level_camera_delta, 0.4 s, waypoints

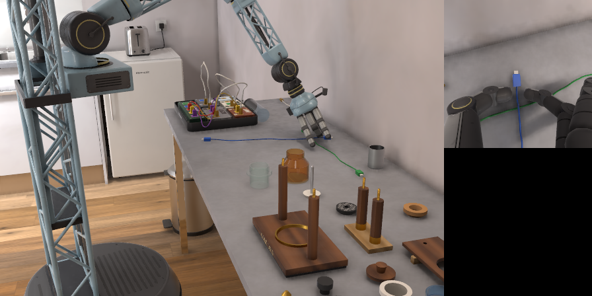R 352 582 1750, 48 86 -17, -17 -10 -98, 20, tips 0 -23 158, 30 125 157, 0 21 160, -30 125 157. Base. Camera 599, -1 33 94, 100 3 0

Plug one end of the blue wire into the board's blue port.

R500514500500500500499t500500500i500500500m500501500r500500500 B500500500
